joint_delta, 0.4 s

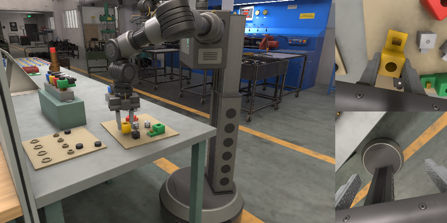R joints 127 34 -85 142 -79 38 -156, 335 -193 1163, 0 0 -100, 0 -100 0, 110. L joints 102 61 -123 108 -67 -1 59, 449 446 896, 0 0 -100, -97 -25 0, 35. Torso joints 759. Base. Camera 394 1306 1253, -12 -94 -33, -99 13 0

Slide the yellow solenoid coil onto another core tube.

R498502499500499498498500 L542447512551473525496465 T501 B500500500
